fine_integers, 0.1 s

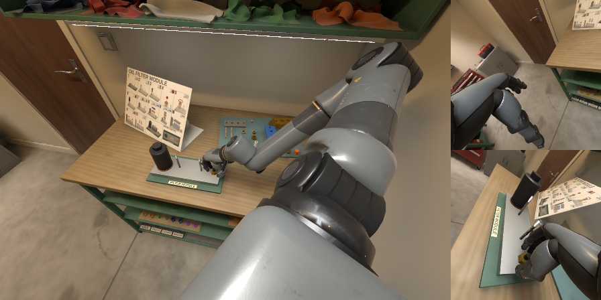R 407 -323 50, 1 0 -100, 100 4 1, 34, tips 17 21 124, 26 71 125, 6 72 125, -13 40 66. L 542 273 254, 0 0 -100, -100 0 0, 96, tips 17 13 122, 29 -106 123, 6 -107 125, -18 -107 121. Base. Head -48 48. Camera 102 -57 623, 45 -50 -74, -74 -67 0
40661,-32327,5046,21715,22686,104,3417,1716,2092,12377,2576,7143,12458,560,7175,12475,-1310,4011,6628,54213,27301,25447,22204,-22200,13,9600,1693,1269,12195,2906,-10600,12348,560,-10691,12459,-1799,-10702,12099,0,0,0,-8386,8386

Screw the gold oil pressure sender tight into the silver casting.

40665,-32463,4542,21972,22443,97,2096,1659,2694,12376,2527,6653,12458,560,6589,12476,-1314,4010,6639,54175,27198,25440,22210,-22206,-6,9600,1693,1269,12195,2906,-10600,12348,560,-10691,12459,-1799,-10702,12099,5,0,2,-8383,8386
